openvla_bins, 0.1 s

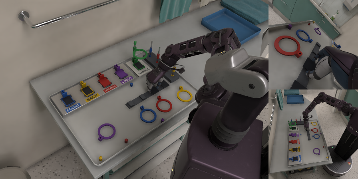R 95 -2 1201, -9 67 74, -78 41 -46, 21, tips 12 16 104, 12 62 105, 5 37 61, -8 34 54, -18 33 49. Base. Camera 1684, 7 -65 -76

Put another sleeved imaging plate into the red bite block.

128 127 127 128 128 128 18 128 128 128 128 128 128 128 128 128 128 128 128 128 128 128 128 128 128
